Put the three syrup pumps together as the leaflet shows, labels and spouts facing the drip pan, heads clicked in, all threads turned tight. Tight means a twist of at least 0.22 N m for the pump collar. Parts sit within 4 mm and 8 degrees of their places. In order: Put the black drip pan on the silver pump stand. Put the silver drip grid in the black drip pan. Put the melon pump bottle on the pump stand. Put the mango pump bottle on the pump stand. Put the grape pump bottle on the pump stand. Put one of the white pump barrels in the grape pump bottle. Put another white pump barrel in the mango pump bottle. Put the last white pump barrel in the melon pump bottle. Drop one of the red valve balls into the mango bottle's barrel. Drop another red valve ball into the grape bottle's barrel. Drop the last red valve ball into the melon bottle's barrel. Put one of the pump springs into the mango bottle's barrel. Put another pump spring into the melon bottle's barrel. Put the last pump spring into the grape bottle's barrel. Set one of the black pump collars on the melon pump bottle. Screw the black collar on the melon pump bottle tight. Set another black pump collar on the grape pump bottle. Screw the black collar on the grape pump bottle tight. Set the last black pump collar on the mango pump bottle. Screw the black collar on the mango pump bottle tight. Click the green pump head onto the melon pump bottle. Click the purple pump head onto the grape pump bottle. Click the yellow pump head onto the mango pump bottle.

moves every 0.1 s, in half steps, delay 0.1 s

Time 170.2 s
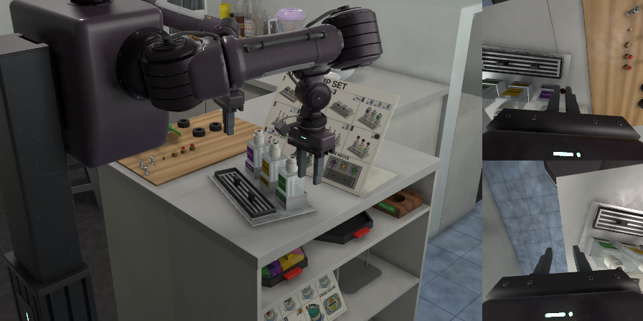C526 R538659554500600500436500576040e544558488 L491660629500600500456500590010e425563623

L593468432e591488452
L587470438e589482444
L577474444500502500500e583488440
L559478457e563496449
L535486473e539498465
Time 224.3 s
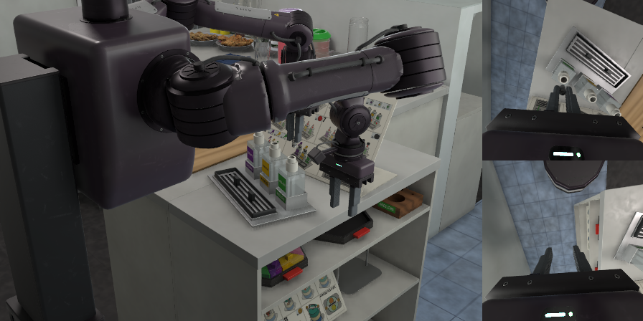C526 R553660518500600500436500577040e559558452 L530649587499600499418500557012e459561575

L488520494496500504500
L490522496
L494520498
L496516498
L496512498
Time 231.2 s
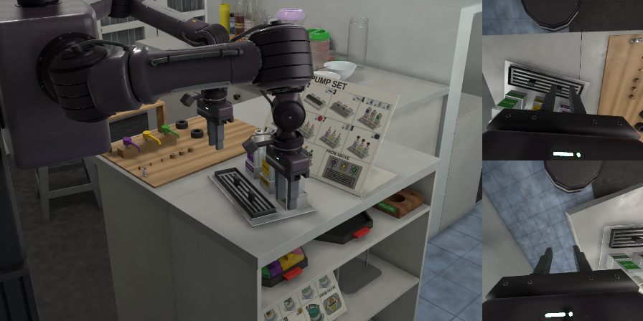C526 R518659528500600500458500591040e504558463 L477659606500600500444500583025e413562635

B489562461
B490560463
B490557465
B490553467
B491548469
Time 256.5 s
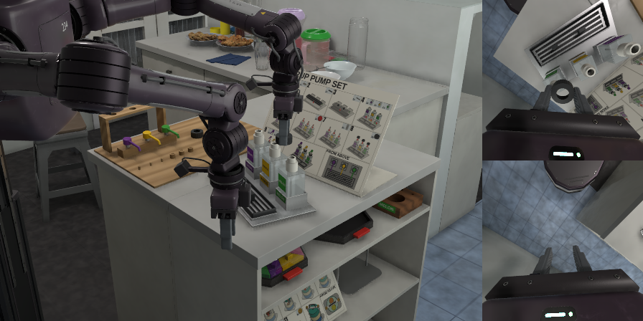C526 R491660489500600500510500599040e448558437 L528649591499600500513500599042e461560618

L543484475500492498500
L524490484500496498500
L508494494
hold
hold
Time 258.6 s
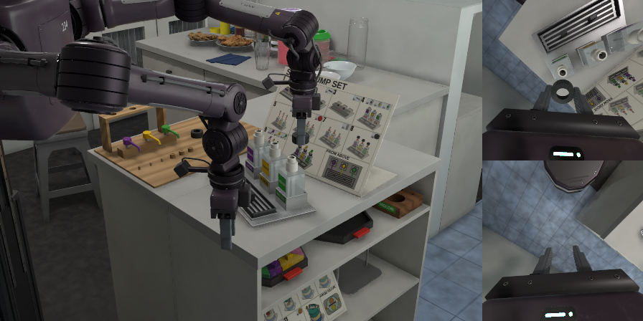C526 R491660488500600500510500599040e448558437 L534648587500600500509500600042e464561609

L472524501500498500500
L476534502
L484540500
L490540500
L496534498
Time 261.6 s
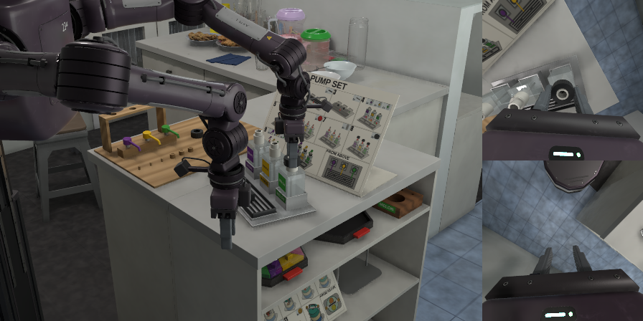C526 R491660489500600500510500599040e448558437 L529664587501600500483501401042e464563612

L496498498500610502500
L496498498498608502500e504504484
L494498500498608502500e504508492
L494498500500610500500e502510494
L494498500500610502500
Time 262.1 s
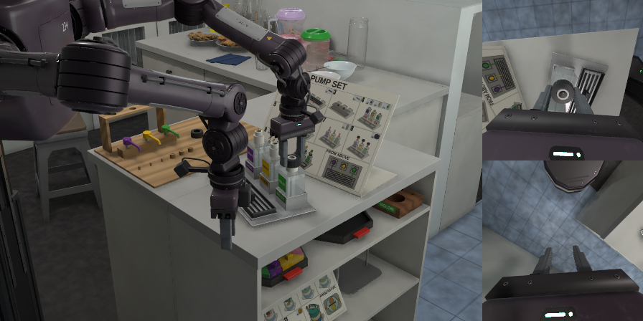C526 R491660489500600500510500599040e448558437 L529664587501600500407501464042e464563612

L494498500500608502500
L494498500500600502500
L494498500500564502500
hold
L494498500500504502500
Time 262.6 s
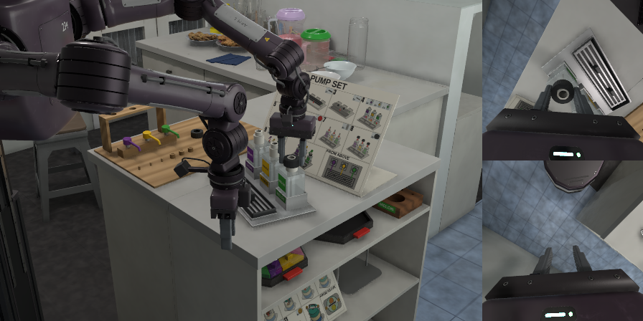C526 R491660488500600500510500599040e448558437 L529664587501600500405500532042e464560610

hold
hold
L494498500500498502514
hold
hold
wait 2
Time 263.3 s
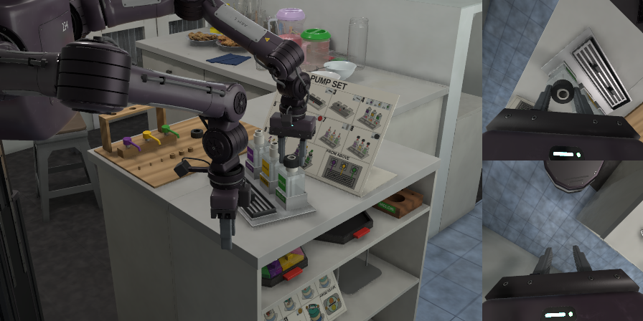C526 R491660489500600500510500599040e448558437 L529664587500600500405500533049e464560610

L494498500500500500500
L496498500500492500500
L498498500500452500500
L498500500500408500500
L496498502500388500500
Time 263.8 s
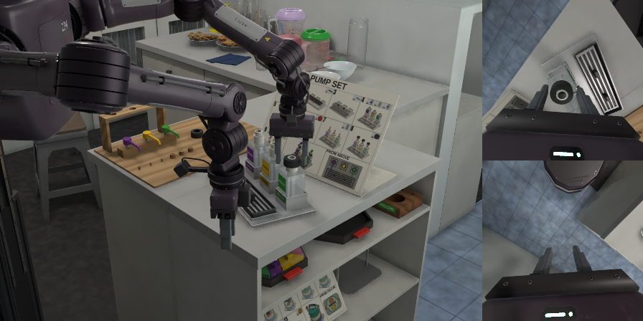C526 R491660488500600500510500599040e448558437 L529664587500600500400500497056e464562611

L496498502500384500500
L496498502500384500500
L496498500500386500500
L496498500500384500500
L496500500500384500500
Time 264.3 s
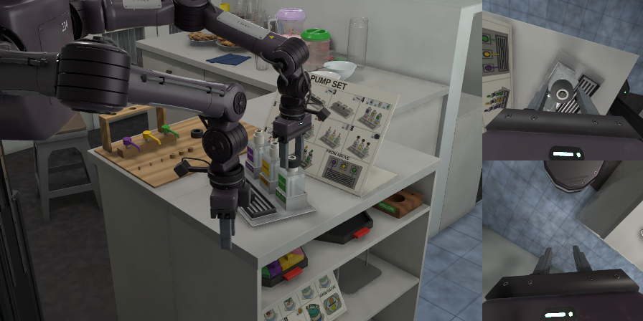C526 R491660489500600500510500599040e448558437 L529664587500600500457499410056e463569613

L496500500502386500500e502520490
Re504504504 L496498500502386500500e502510488
L496496498500386498500e504504492
L496496500500384498500e502498492
L494502500500384500500e502502488
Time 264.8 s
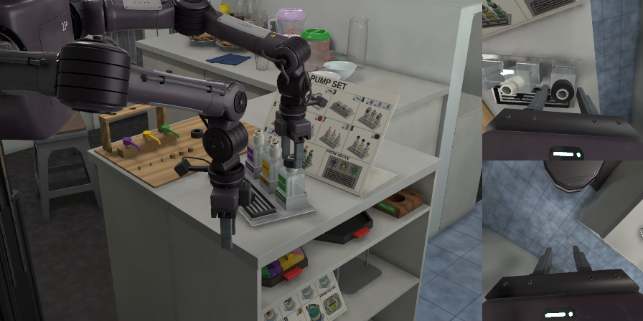C526 R491660489500600500510500599040e448558437 L529664587500600500560500420056e463571614

L498498500500386500500e504506486
L496498500500384500500e504502488
L496498500500384500500e502502488
L496496500500384500500e504504488
L496498500500384500500e506504486
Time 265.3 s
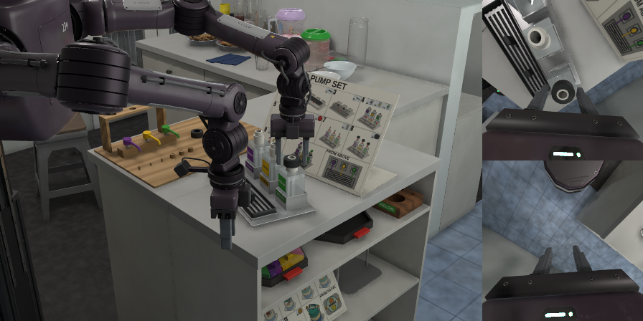C526 R491659489500600500510500599040e448558437 L529664587500600500599500517056e463571614

L496500498500386500500e504506486
L496498500500386500500e502504488
L494498500500384500500e502502490
L496498500500392500500
L496498500500434500500e502506488
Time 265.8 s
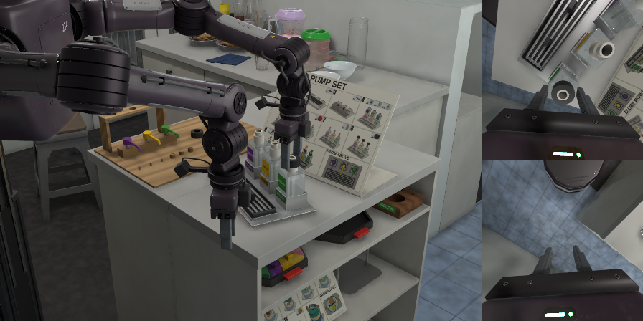C526 R491660489500600500510500599040e448558437 L529664587500600500533500595056e463571614

L496500500500478500500
L498496500
L496498500500500500500
L496498500500500500460
L496498500500500500460
L496498500500500500460
hold
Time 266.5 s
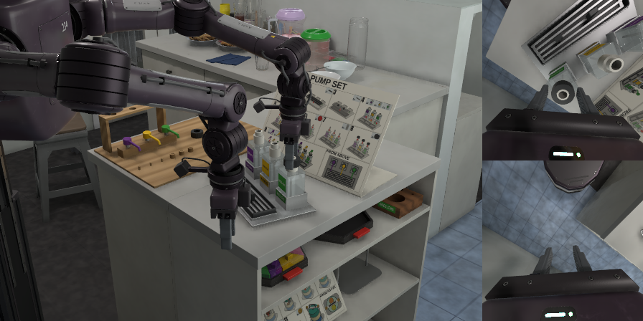C526 R491660489500600500510500599040e448558437 L529664587500600500523500597056e463571613

L496498500500500498460
L496498500500500498490
L496498500500508500490
L496500500500548500490
L496500500500592500500
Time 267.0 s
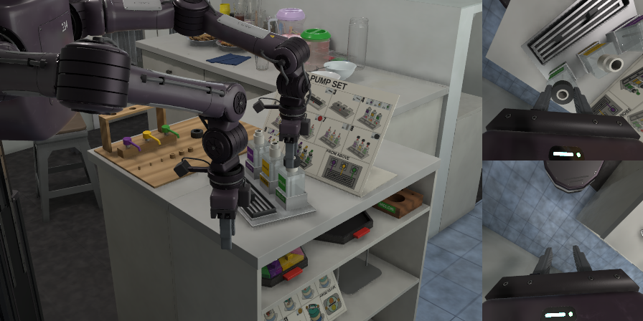C526 R491660489500600500510500599040e448558437 L529664587500600500530500596042e463571614

L496500500500612500500e506478482
L496500500500614500500
L496500500500616500500
L494500498500616500500
L494500498500614500500
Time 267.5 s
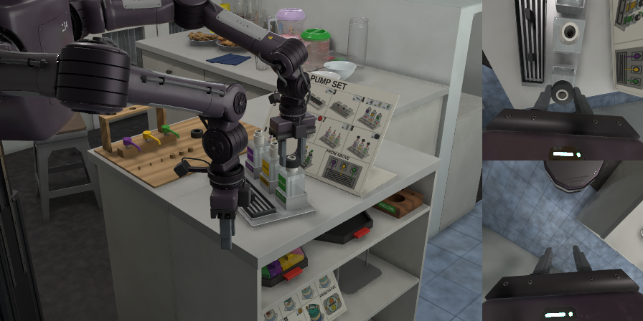C526 R491660489500600500510500599040e448558437 L529664587500600500598500521042e464564612

L494500498500614500500e502502488
L494500498498616502500e504512492
L494500500498616502500e502510490
L494500500500614502500e504506486
L494500500500614502500e506508488
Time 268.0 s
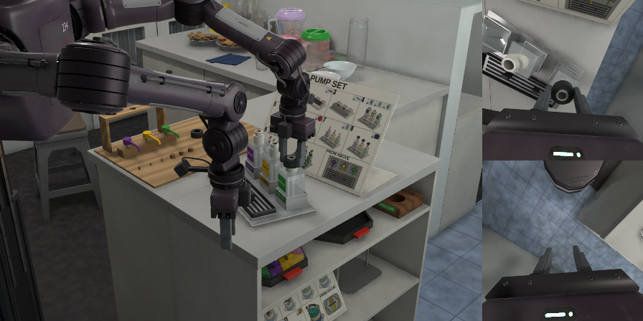C526 R491660489500600500510500599040e448558437 L529664587500600500564500423042e464563612

L494500500500616502500e504510486
L492500500500614502500e504510490
L492500500500614502500e504510490
L492500500500616502500e504508490
L494500500500616502500e504504484
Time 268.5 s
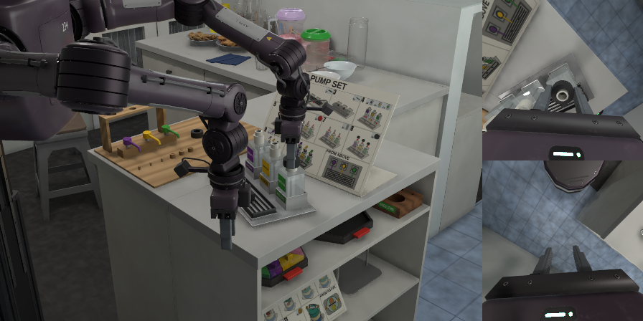C526 R491660489500600500510500599040e448558437 L529664587501600500462501408042e464564612

L494500500500614502500e504504484
L494500500500614502500e504508486
L494500502500616502500e504510490
L494500502500616502500
L494500502500606502500
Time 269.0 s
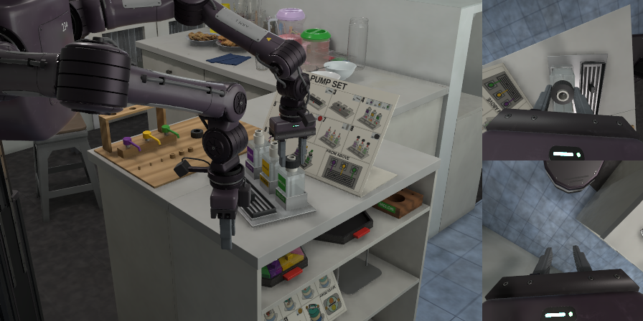C526 R491660489500600500510500599040e448558437 L529665587500600500400500491042e464563611

L494498500502566502500
L494498500500524500500
L496498500500504500500
hold
hold
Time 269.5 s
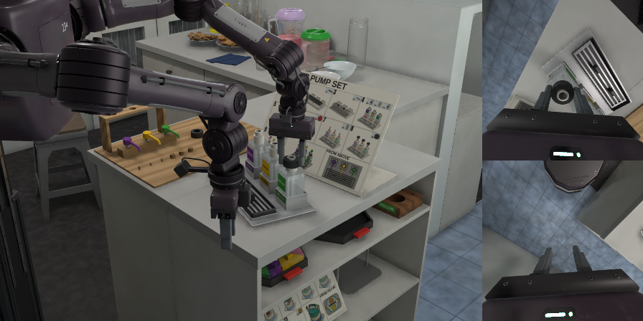C526 R491660489500600500510500599040e448558437 L529665587500600500405500531042e464561610

hold
hold
hold
hold
hold
L496498500500500500514
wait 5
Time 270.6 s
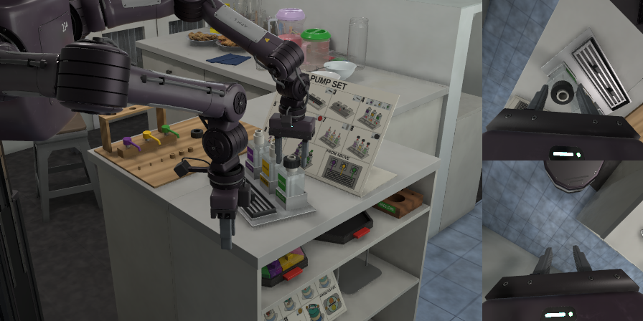C526 R491660489500600500510500599040e448558437 L529665587500600500405500531056e464561610

L498498500500474500500
L498498500500426500500
L496498502500394500500
L496500502500384500500
L496500502500384500500
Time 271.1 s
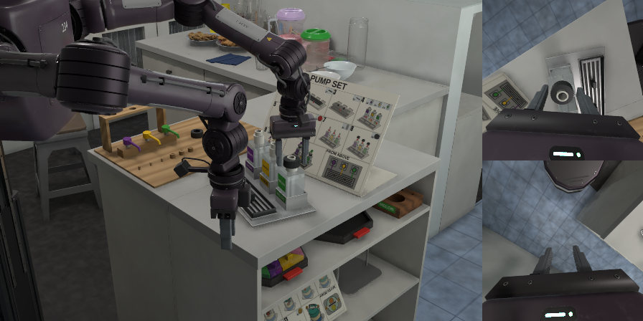C526 R491660489500600500510500599040e448558437 L529665587500600500407500463056e464565612

L496498500500384500500
L496498500500384500500
L496498500500384500500
L496498500500384500500e500520492
L496498500500384500500e500506490
